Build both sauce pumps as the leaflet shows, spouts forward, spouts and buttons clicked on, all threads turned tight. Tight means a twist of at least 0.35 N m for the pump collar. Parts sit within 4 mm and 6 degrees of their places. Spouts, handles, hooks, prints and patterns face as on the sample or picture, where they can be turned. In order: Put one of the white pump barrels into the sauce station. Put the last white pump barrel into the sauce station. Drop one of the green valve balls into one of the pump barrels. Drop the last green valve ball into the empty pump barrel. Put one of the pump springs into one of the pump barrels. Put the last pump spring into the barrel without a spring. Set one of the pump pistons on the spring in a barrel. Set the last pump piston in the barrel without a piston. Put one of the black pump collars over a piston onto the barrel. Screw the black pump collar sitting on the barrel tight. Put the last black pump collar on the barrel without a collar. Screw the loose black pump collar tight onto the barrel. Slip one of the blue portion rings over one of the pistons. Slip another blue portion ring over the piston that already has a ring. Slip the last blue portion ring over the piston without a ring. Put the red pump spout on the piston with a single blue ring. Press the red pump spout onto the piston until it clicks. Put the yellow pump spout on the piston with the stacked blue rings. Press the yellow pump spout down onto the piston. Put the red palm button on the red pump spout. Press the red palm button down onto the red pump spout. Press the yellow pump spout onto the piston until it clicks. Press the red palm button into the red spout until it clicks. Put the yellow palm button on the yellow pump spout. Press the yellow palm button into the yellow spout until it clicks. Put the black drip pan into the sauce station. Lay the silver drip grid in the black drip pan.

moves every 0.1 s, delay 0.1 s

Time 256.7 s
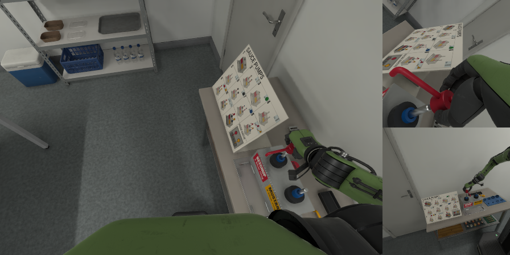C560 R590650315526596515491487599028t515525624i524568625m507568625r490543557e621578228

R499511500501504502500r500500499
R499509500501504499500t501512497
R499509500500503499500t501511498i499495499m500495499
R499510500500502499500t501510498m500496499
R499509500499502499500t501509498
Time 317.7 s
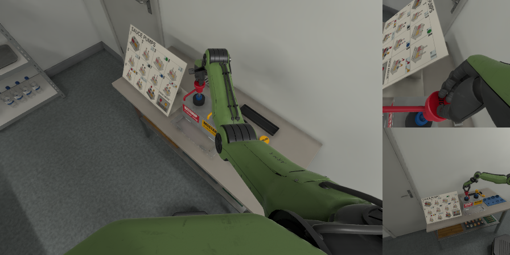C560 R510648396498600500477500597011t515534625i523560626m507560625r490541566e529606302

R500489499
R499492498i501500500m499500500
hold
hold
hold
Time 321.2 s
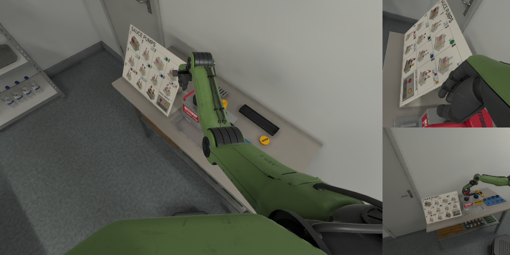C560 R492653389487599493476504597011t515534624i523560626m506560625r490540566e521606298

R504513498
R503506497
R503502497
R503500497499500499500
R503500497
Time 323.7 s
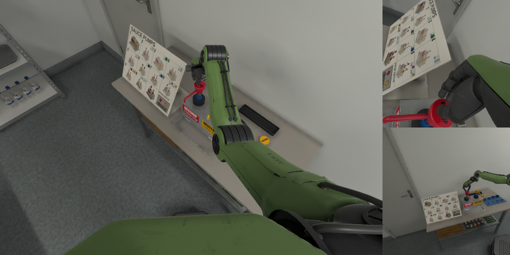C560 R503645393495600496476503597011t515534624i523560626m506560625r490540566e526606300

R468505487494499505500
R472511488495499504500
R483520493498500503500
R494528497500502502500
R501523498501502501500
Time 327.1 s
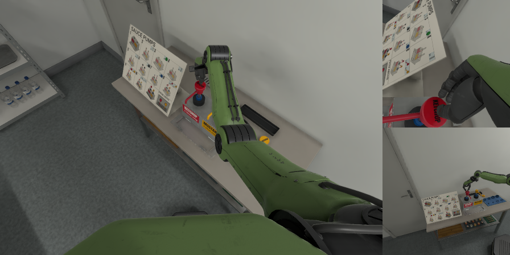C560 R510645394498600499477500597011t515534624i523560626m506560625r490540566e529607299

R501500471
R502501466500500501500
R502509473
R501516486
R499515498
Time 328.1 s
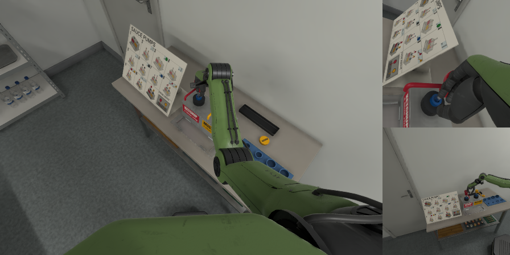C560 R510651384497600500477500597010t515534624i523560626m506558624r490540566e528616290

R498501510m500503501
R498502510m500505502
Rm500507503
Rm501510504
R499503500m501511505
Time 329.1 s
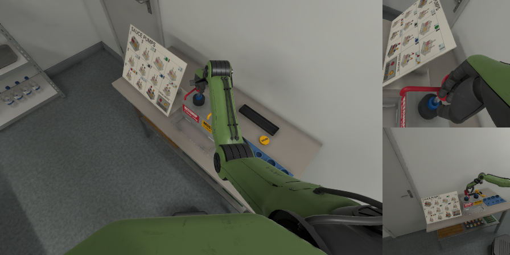C560 R510651385497600500477499597012t515533624i523560626m507561625r490540566e528615291

R500503496m500509503
R500502496
R500494497m500505502
R500485500m500503501
R499485514m500497499
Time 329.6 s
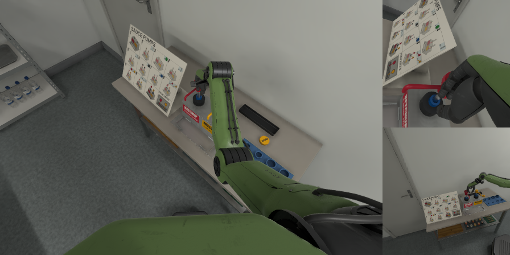C560 R511649383497600500477499597016t515533624i523560626m507568628r490540566e528616289

R498490528500500499500m500493498
R499495530m500493498
R499499523500500499500
R500500512
hold
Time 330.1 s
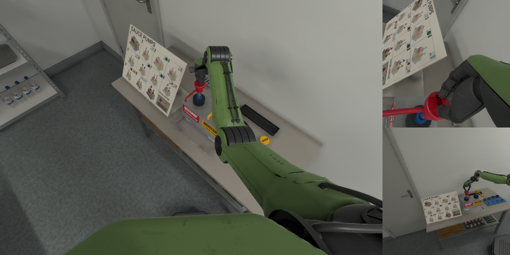C560 R510645395498600499477500597012t515533624i523560626m507561626r490540566e529606300

hold
hold
R496501492498500501500
R493501484496499501500
R491499475495499502500
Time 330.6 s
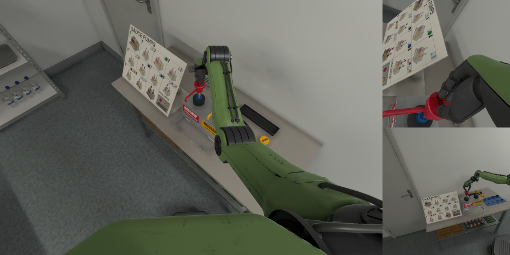C560 R509645393497600497477502597012t515533624i523560626m507561626r490540566e528607300

R489499468493499502500
R487501465492499503500
R488505469493499503500
R493517481495499501500
R497527494
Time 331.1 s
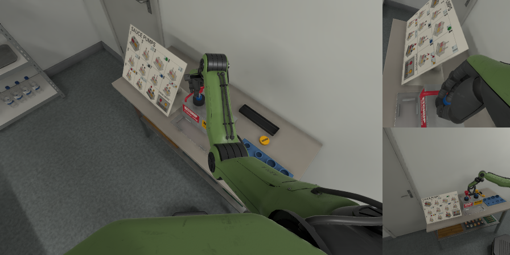C560 R504647377493599486475512596012t515533624i523560626m507561626r490540566e525614292

R498525500
R498516502
R498508503
R497503503
R497500504
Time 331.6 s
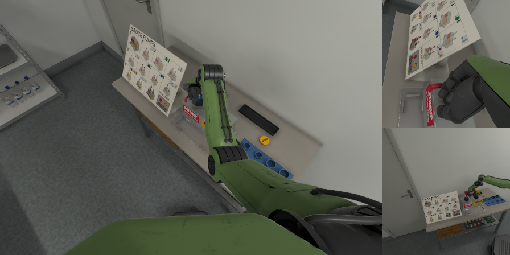C560 R502656377494599485474513596012t515533624i523560626m507561626r490540566e524615290

R497500503
R498500502
R499499500
R501493498
R503486496
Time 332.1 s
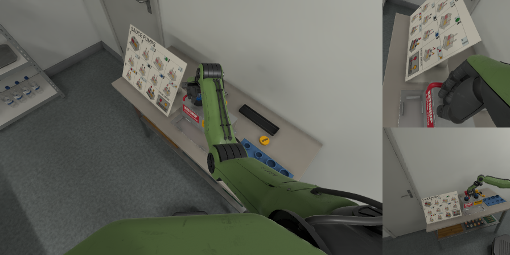C560 R502655377493599485474513596012t515533624i523560626m507561626r490540566e524614291

R504476499501500500500
R504472505502500500500
R507480517504501499500
R511492528506501497500
R513499532507501497500
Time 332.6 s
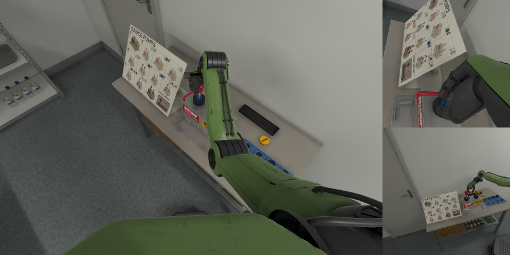C560 R505645382494599489475509596012t515533624i523560626m507561626r490540566e525612293

R513500531507502497500
R511500524506501498500
R508499516504501499500
R504500507
R501500503501500500500
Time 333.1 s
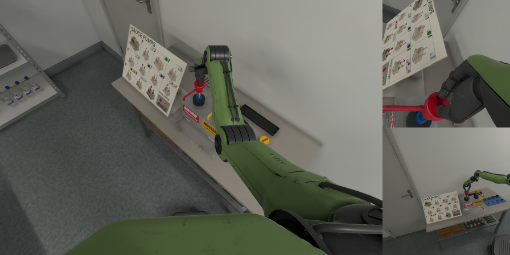C560 R510645395498600499477501597012t515533624i523560626m507561626r490540566e529606301

R500501500
hold
hold
R499504500
R499508500
R499510499
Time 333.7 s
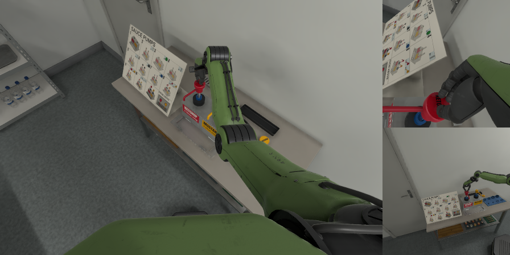C560 R510646395498600499477500597012t515533624i523560626m507561626r490540566e529606301

R500510499
R500510500
R500514499500500500500
R501518499
R501521499i501501500
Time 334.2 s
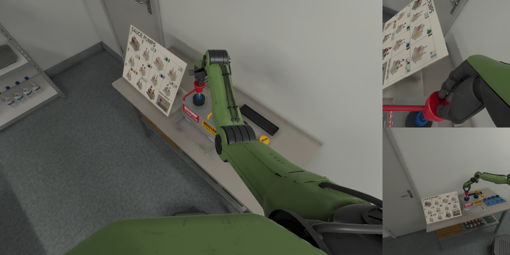C560 R510649397498600502477498597012t515533624i523559625m507560625r490540566e529607302

R501521499
R501520499t499501501i501502500
R501512499
R501503499m499501501
R500495500
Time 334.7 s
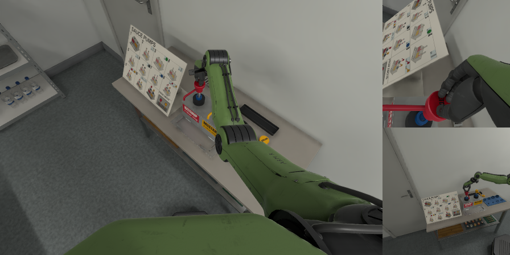C560 R510648396498600501477499597011t515534625i524561625m507560625r490540566e529606302

R500489500
R500489499i499499500
hold
Rt500500499m501500499
R500500501
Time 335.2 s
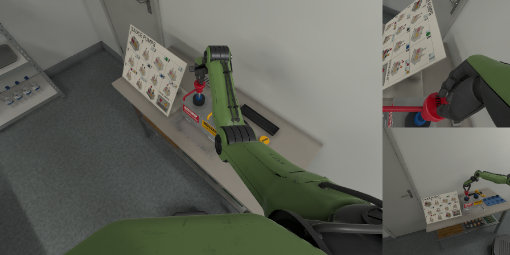C560 R510645395498600500477499597011t515534625i523560625m506561626r490540566e529607301

hold
hold
R500499500
hold
hold
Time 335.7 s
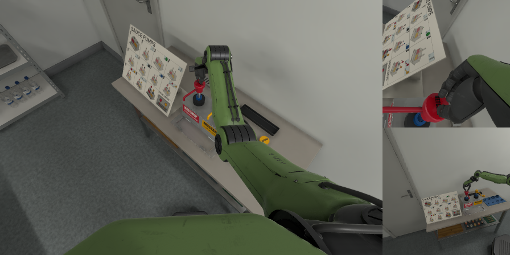C560 R510645395498600500477499597012t515534624i523560625m507561625r490540566e529606301

hold
R492500498499500501500
R483500495498500503500
R474500493497500505500
R468501491496499505500
R467504490496499505500
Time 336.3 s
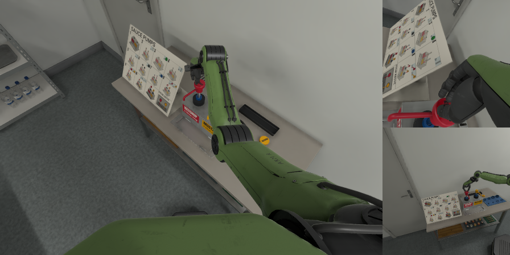C560 R502645393493600496477502597012t515534624i523560625m507561625r490540566e524605300

R471510491497500505500
R483520495
R494527498501501501500
R500523498
R502514498
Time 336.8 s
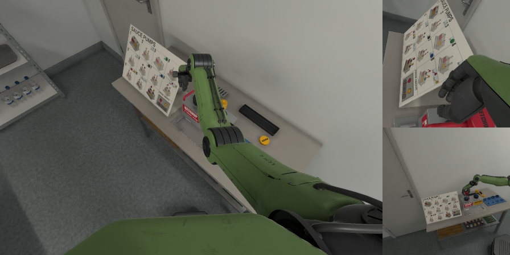C560 R492654390487599494477503597012t515534624i523560625m507561625r490540566e521607298

R503506497
R503503496
R503501497
R503500498499500499500
R502500498
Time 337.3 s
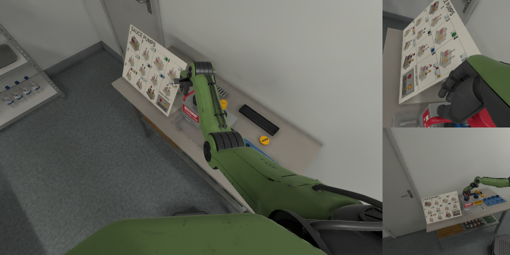C560 R493657389487599494477503597011t515534624i523560625m507561625r490540566e522608297

R501498500500500500500
R498494502
R496487503
R497477503499499500500
R503471503
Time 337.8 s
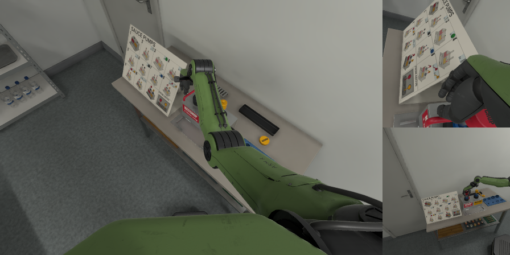C560 R493653389487599493477504597011t515534624i523560625m507561625r490540566e521607298

R515478506501500497500
R527489509503500495500
R531496511504500495500
R530499510504501495500
R524500508503501496500
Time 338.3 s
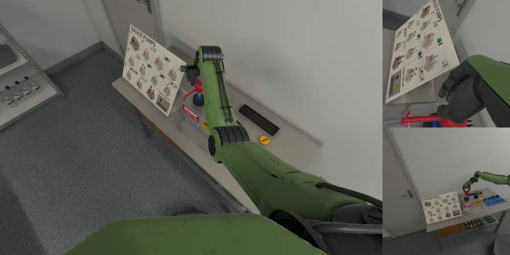C560 R504645393494600497477501597011t515534624i523560625m507561625r490540566e526606300

R516500506502500497500
R508500503501500498500
R503500501
hold
hold
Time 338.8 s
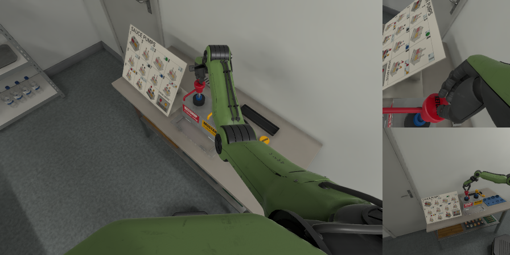C560 R510645395498600500477500597011t515534624i523560625m507561625r490540566e529606301

R490500497499500502500
R479500493497499504500
R468501490496499505500
R462502489495499506500
R468512491497500505500
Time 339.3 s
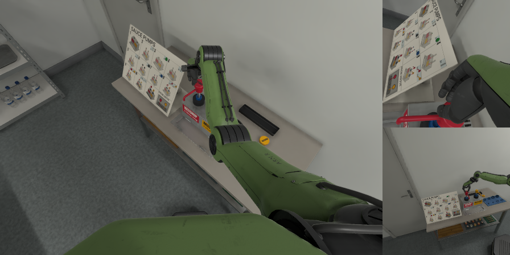C560 R500645392492600495476503597011t515534624i523560625m507561625r490540566e525606300

R479522494499500504500
R490526495500501502500
R497522497
R502514497
R503506497
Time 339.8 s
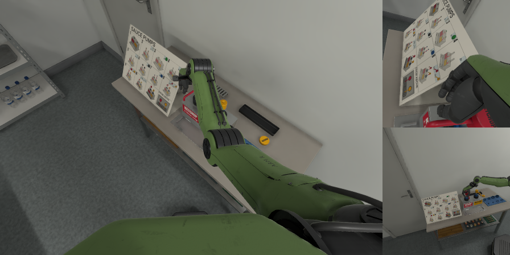C560 R492656389487599493477503597011t515534624i523560625m507561625r490540566e521607298

R503502497
R504500497499500499500
R503500498
R501499499
R498494501500500500500
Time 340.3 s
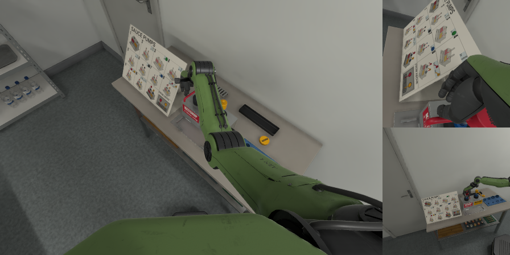C560 R494657388488599493477504597011t515534624i523560625m507561625r490540566e522608297

R496486503
R497476504500499500500
R502471503499499499500
R515479506501500497500
R527490509503500495500
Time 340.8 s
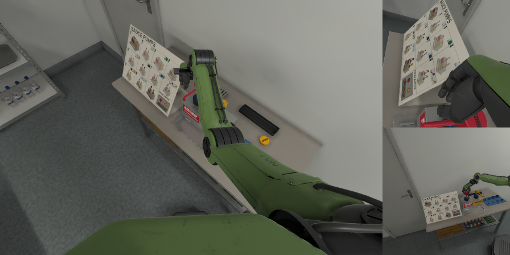C560 R496646390489599493476504597011t515534624i523560625m507561625r490540566e522606299

R531496511504501495500
R530499511504501495500
R524500508503501496500
R516500506502500497500
R508500503501500498500
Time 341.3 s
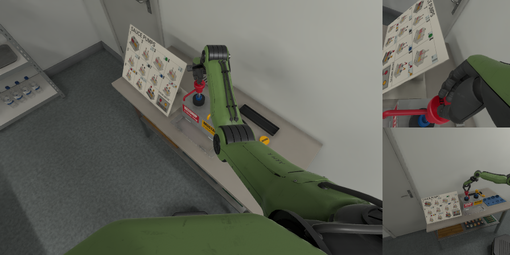C560 R509645395497600499477500597011t515534624i523560625m507561625r490540566e528606301

R503500501
hold
hold
R504493496500501500500t501501500
R509487491500502500500t501506498i500497499m500498499r500501499
R518490480500505501500t501501500i500499500m500499500r500501500
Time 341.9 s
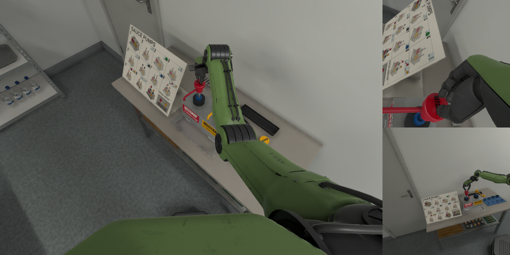C560 R511644395498600499478500597011t515534624i523560625m507561625r490540566e529606301

R527497469500508501500t501505498i500497499m499497499r500500499
R532502462500510501500t501509498i499496499m499496499r500500497
R532504459500510501500t501510496i499495498m500495498
R532504458499510501500t500507498m500497499r500500497
R531502458499511500500t499490503i501504502m500504502r500500503
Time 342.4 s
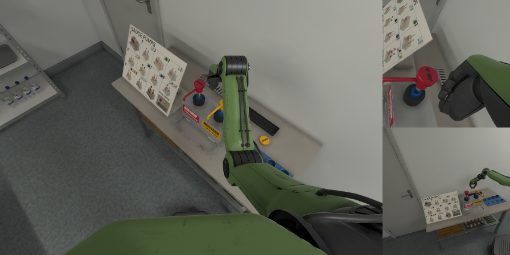C560 R526642376496600501494499600000t516544621i523555624m506555623r490541563e537622282

R530501461500510500500
R528501464500509499500t499491503
R521501472500507499500
R514501481499505500500
R507501491499503500500
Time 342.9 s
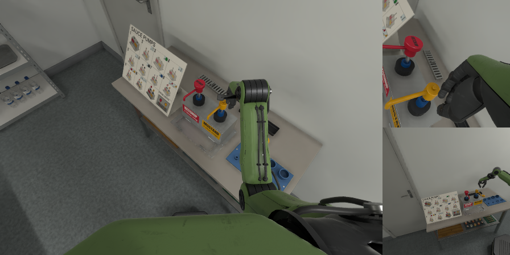C560 R540642358496600502510499599010t515534624i524559626m506560625r490540566e547629268

hold
R500500500
hold
hold
hold
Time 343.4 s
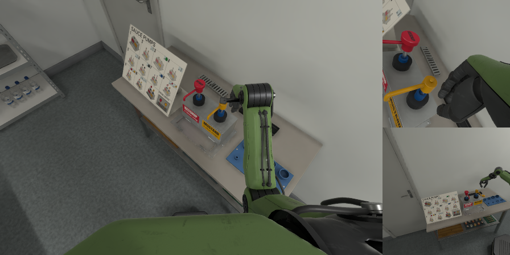C560 R541643356496600501512499599010t515534624i524559626m506560625r490540566e547629267

B503500503
B514500511
B529500520
B543500523
B552500528
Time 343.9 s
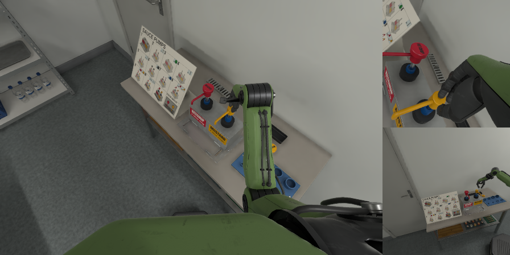C560 R541642357496600502512499599010t515534624i524559626m506560625r490540566e548629266

B557500534
R499500501 B556500536
B551500534
B542500529
B529499520
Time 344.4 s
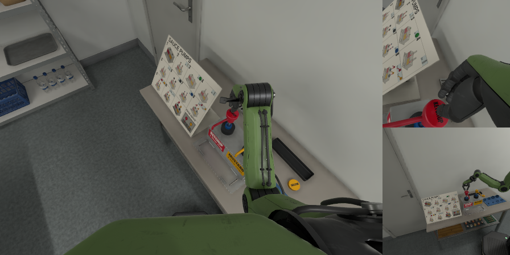C560 R541643356496600501512500599010t515534624i524559626m506560625r490540566e548629266

B514499509
R502498495
hold
hold
hold
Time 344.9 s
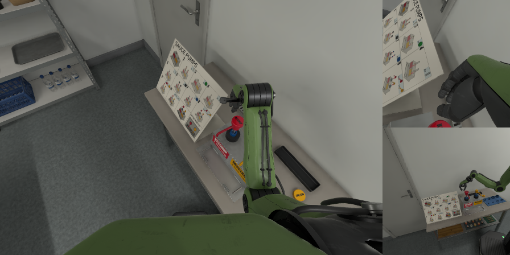C560 R541642357496600501512499599010t515534624i524559626m506560625r490540566e547629268

hold
hold
hold
hold
hold
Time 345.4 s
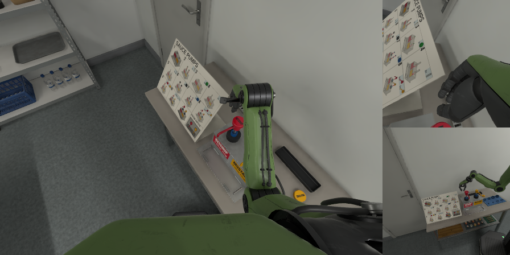C560 R541643356496600501512499599010t515534624i524559626m506560625r490540566e547629267

R505501493500502500500 B500500500
R511501484500504500500
R517501473500507500500
R522501465500509500500
R525502460500510499500
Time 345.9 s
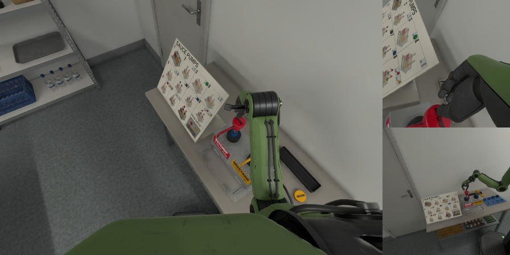C560 R548643345497600502522499598010t515534624i524559626m506560625r490540566e555631257

R526504458499511499500
R526504458499511499500
R526502459499511498500
R525502461499511499500
R521504466499510499500
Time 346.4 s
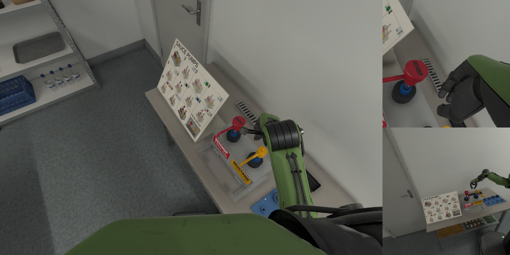C560 R562645323499600501542499591010t515534624i524559626m506560625r490540566e573627235

R513509477
R506513489
R502510496
hold
hold
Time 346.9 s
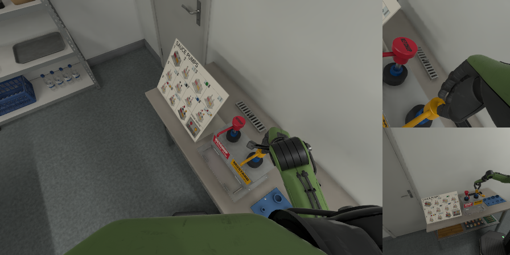C560 R566649316500600500545500589010t515534624i524559626m506560625r490540566e580623227

hold
R500503500499500500500
R500507500
R500508500
R500508500500500501500
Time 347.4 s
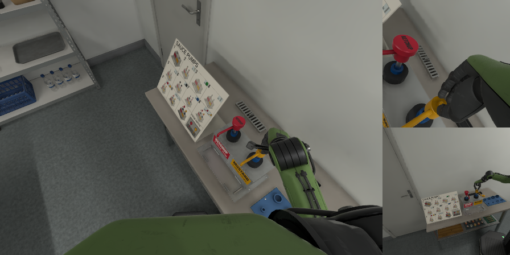C560 R566651316500600499545501589010t515534624i524559626m506560625r490540566e579624227

R500508500
R501509499i500501500
R502512498
R503515498498500500500m501501501
R504519498
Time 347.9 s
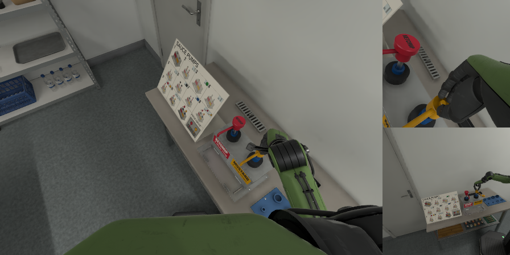C560 R566652317499600502545499589011t515533625i523559625m506559624r490540566e580623227

R505521498497501501500i501502500
R505521497
Rt501503499i501503501
Ri500504501m500503502
Rt501508498i500501501m500500501r500500499
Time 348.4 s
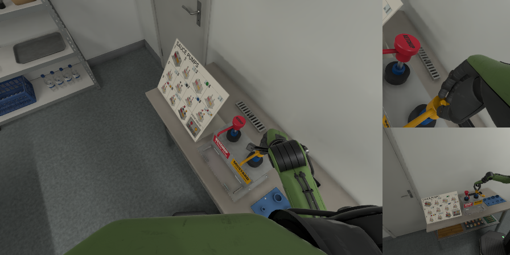C560 R566653318498600503545498589011t514532624i524558624m506558623r490540566e580623227

R505519497t502513497i499498500m500498500r500500497
R504510498496502500500t502518495i499495499m500495499
R503500499496504500500r500500497
R501486502498504501500t502512496i500496499m500499500r500500497
R495474508500503500500t501503499i500500501m500501501
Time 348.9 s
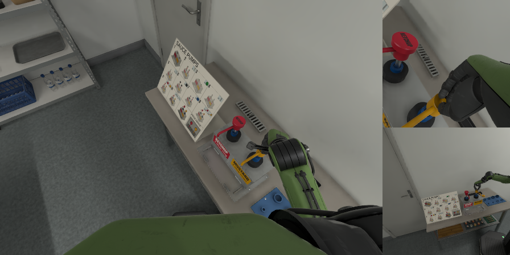C560 R566651316498600499548501588000t515542622i523557624m506556623r490541562e579623227

R486477520500496500500t499488503i501504502m500505502r500500504
R477487534501488499500
R473493543501484499500
R472495545500484499500t500497501
R473495542500485499500
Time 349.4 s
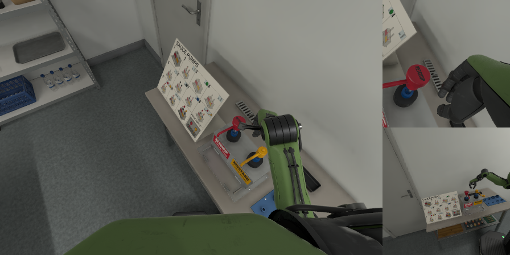C560 R555643334499600500530500595012t515533624i524560625m506560625r490541566e563630248

R476496535501487500500
R484504522501492500500
R492512510500496500500
R497510503500498500500
R500504500
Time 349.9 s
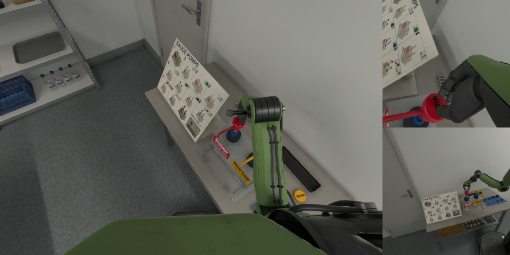C560 R548645345500600500516500599012t515533625i524560626m506560625r490541566e554631257

hold
R500500500
hold
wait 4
R499504500
R498508499
